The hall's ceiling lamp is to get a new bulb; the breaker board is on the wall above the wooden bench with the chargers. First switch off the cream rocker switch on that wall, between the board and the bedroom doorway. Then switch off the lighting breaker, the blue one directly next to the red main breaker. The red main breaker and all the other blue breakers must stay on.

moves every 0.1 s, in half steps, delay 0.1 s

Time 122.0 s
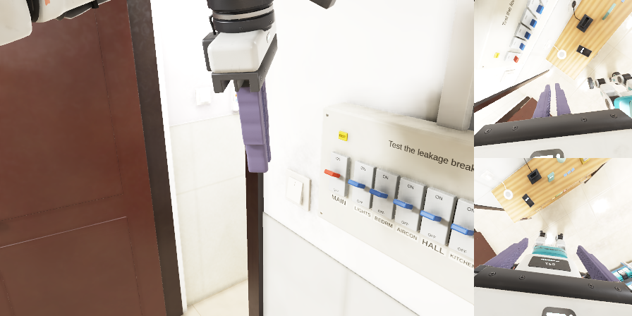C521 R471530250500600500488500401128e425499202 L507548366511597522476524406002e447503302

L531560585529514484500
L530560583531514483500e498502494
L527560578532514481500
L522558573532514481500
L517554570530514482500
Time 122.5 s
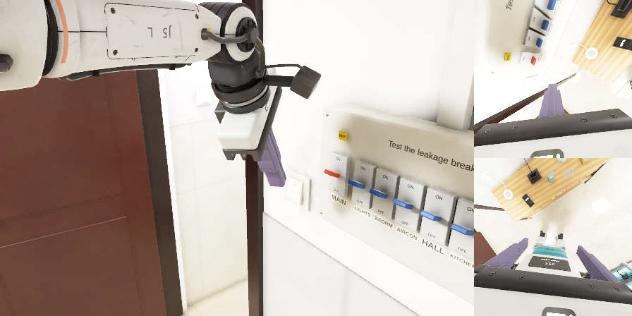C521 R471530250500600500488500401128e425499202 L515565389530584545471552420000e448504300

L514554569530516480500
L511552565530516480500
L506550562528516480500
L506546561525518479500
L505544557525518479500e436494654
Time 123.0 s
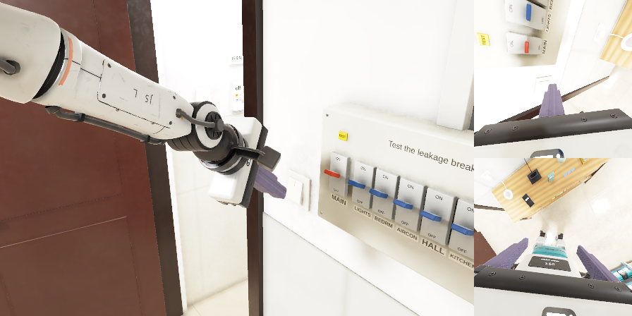C521 R471530249500600500488500401128e425499202 L518579407550563559472576442000e444500314

L501540551524516481500e458514629
L498534540520516482500e484522593
L495532535516516483500e495526576
L490536534517516485500e499534575
L487540537517514485500e509542572
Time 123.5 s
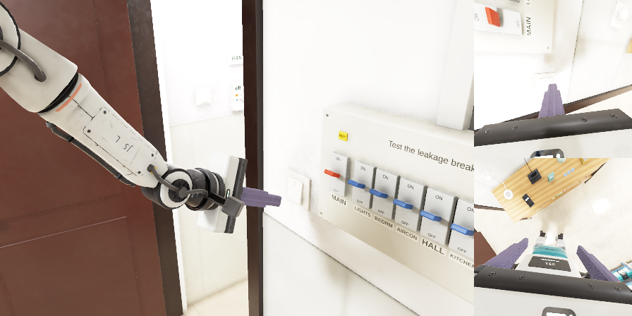C521 R471530250500600500488500401128e425499202 L517591421570540559479591464000e434505349

L497534534515512488500e521540556
L508522529512510491500e531536537
L522510527508508492500e537530521
L534502528507506494500e544526509
L538500525505504497500e545520498
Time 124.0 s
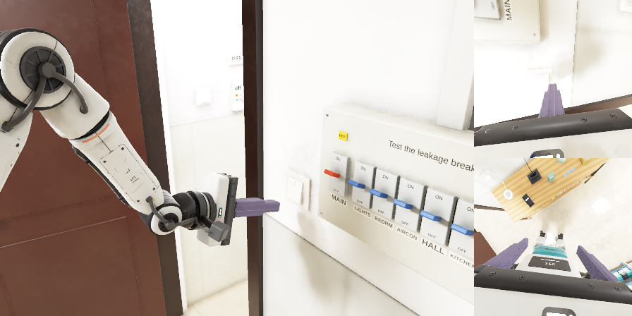C521 R471530250500600500488500401128e425499202 L519596428578528556484595474000e440513359

L534498520e543516491
L527498516e534512489
L523498515e527510491
L520500513e518510497
L518500512e511508501
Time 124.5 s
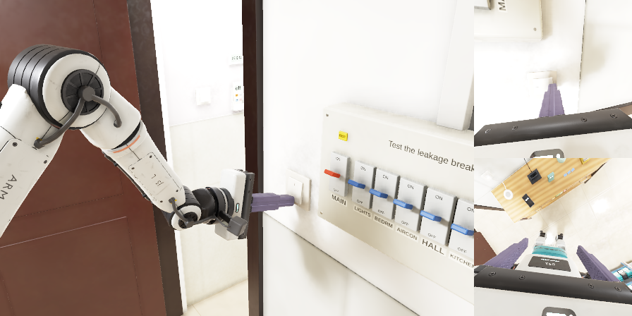C521 R471530250500600500488500401128e425499202 L527596433579526556485596476000e450518357

L515498508
L512498507
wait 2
L502498499e510498489
L489498490e517494477
L473494476e505486474
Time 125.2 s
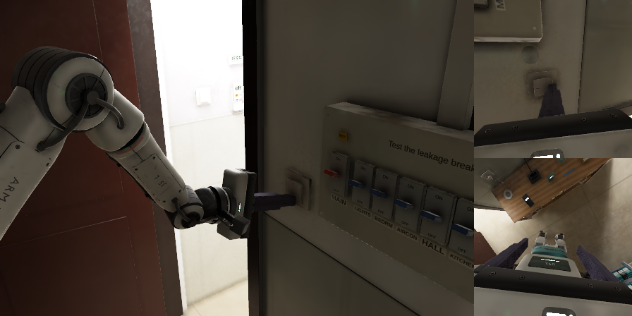C521 R471530250500600500488500401128e425499202 L527596434579526556485596476000e452519357

L459490461502502499500e493478473
L463480456502504499500e502476460
L477472452502506499500e506474453
L493456442504510499500e506472438
L505440432505512497500e503470427
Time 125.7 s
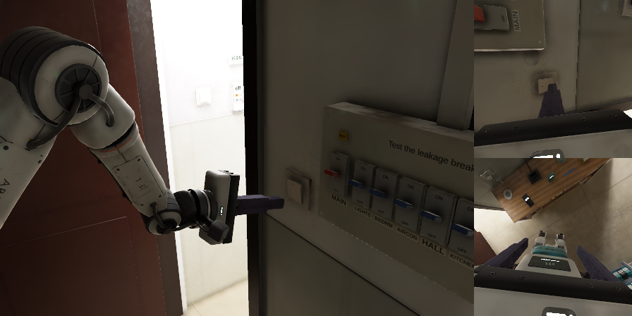C521 R471530250500600500488500401128e425499202 L520592424581525554485596478000e453513347

L511432425507514496500e504472416
L514432420507514494500e500474413
L512436414507514496500e498482407
L510438413507516496500e493486405
L512438412507516494500e491494405
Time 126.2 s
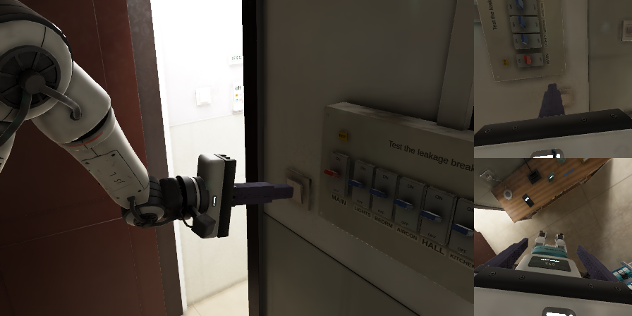C521 R471530250500600500488500401128e425499202 L522575403587519545486598486000e454506323

L516440413507516494500e488498410
L523444423507516496500e483496428
L529450436507514496500e478496450
L536462455505510497500
L540472473503508497500
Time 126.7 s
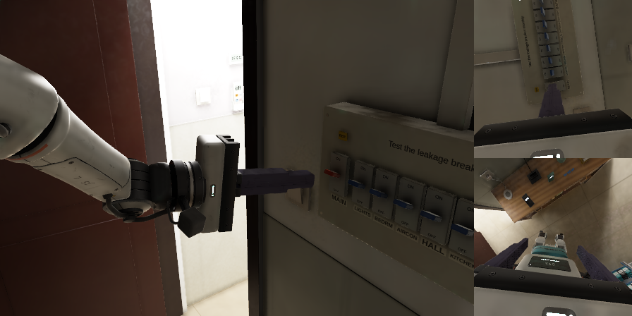C521 R471530250500600500488500401128e425499202 L527559381594513533489599494000e450504301

L547482490
L551492503
L546500510
L539504512
L526510514
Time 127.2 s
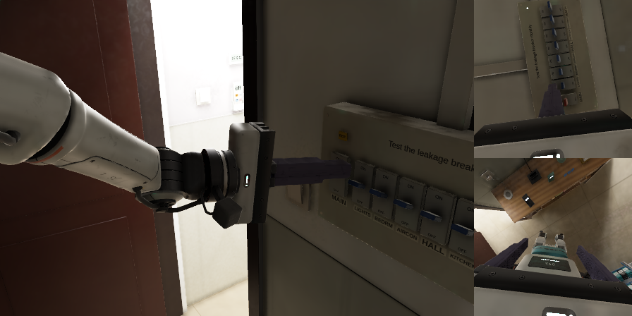C521 R471530250500600500488500401128e425499202 L540555378595511530490599496000e453506300

L517516510
L508520506
L505522503
L502526501
L500532500
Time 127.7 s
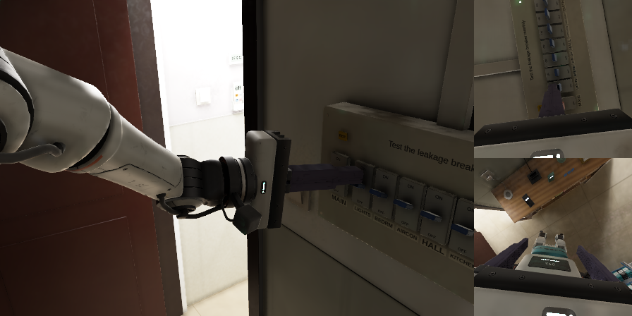C521 R471530250500600500488500401128e425499202 L544558381595510530490599496000e458509303

L500540500
L500546500
L502540501
hold
hold
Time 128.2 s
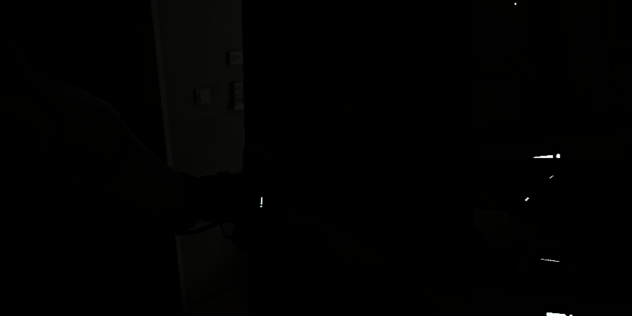C521 R470530249500600500488500401128e425499202 L544562380595508530492600497000e461511304

L495516497
L485514490497502505500
L469510477
L455504471498502507540
L447488471499504504540
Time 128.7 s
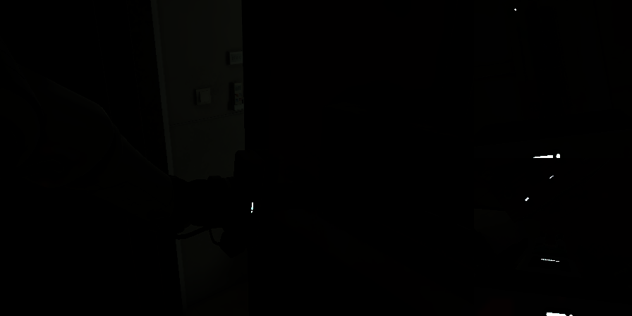C521 R471530250500600500488500401128e425499202 L539564377595510529490599496000e459510302

L443488472497504503540
L450492476496504501540
L459496484499504502540
L472498489501504502540
L482498494500502500540
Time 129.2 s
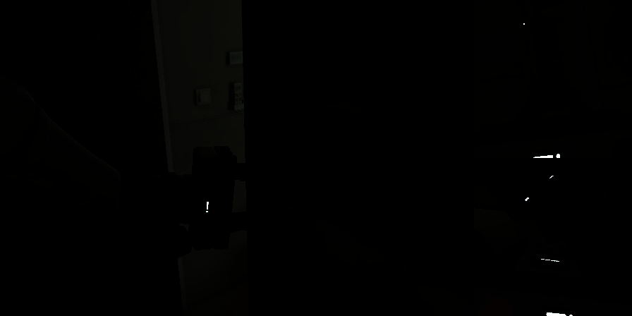C521 R471530250500600500488500401128e425499202 L526561370596513525488599495076e447504298

L491498498500500500540
L498500499500500500533
hold
hold
hold
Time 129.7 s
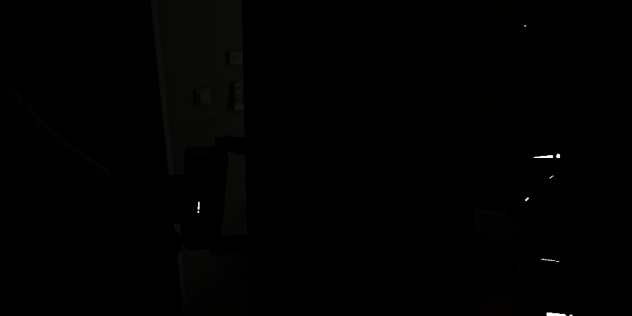C521 R471530250500600500488500401128e425499202 L524561370596513525488599495128e446504297

hold
hold
hold
hold
hold
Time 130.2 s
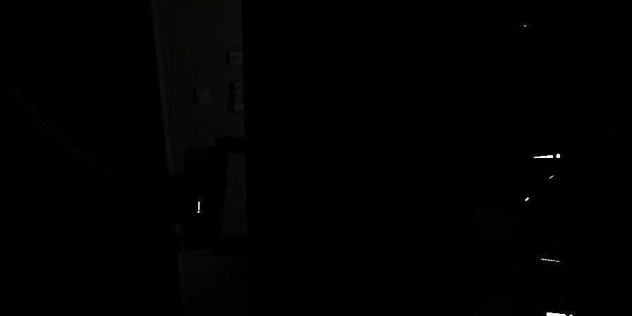C521 R471530250500600500488500401128e425499202 L524561370596513525488599495128e446504298

done
